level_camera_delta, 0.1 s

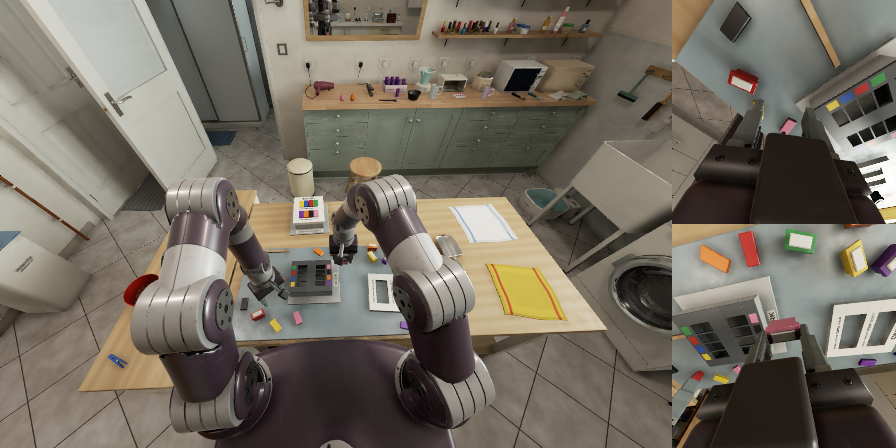R 26 722 443, 1 100 0, 100 -1 3, 44. L -219 751 315, 0 100 0, 73 0 69, 56. Base. Camera 856, 0 76 65, 100 0 0

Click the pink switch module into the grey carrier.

R441497498500499502489 L465505472500521500500 B500500500
